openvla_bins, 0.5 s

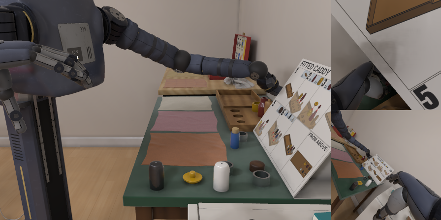R -179 -12 461, 46 75 48, 74 -62 26, 96, tips 15 -12 123, 21 106 124, 4 106 125, -13 107 122, -28 104 102. L 469 33 1111, 14 95 28, -99 11 11, 8, tips 15 -34 124, 24 -57 126, 6 -58 126, -10 -41 62, -21 -40 56. Base. Camera 1150, -3 -96 -29

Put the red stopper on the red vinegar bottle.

128 128 128 128 128 128 255 128 128 128 128 128 128 128 128 128 128 128 128 128 128 128 128 123 126 128 128 128 0 128 128 128 128 128 128 128 128 128 127 127 126 127 127 125 128 128 128
